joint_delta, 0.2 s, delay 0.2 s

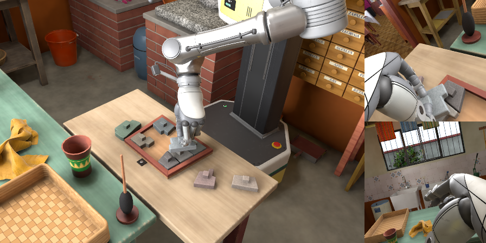R joints 41 60 -11 144 -137 68 -81, 512 -101 1009, 42 75 -51, 89 -23 39, 104, tips 9 -10 133, 25 112 135, 7 113 135, -11 113 131. L joints 89 64 -100 99 -116 83 -48, 626 338 750, 12 -4 -99, -33 -94 0, 1, tips 18 -39 122, 19 -65 123, 7 -48 68, -11 -46 60. Torso joints 541. Camera 1040 878 1365, -47 -62 -63, -81 58 4

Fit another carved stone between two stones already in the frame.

L501522500522450399370499t501487495i502513494m500500500r500501501
